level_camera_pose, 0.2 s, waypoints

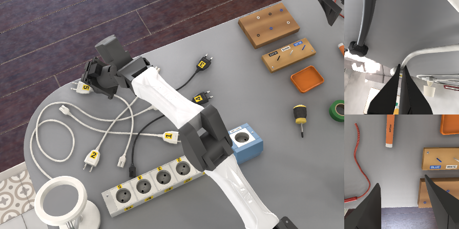R 516 961 754, -3 100 -1, -80 -3 -60, 75. L -182 1069 559, -70 70 17, -19 5 -98, 6. Camera 1082, 3 91 41, 100 -3 0
R629740438497600499420497440075 L455767390430570517481505402006

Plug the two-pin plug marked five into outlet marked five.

L454767390430570517481505402000
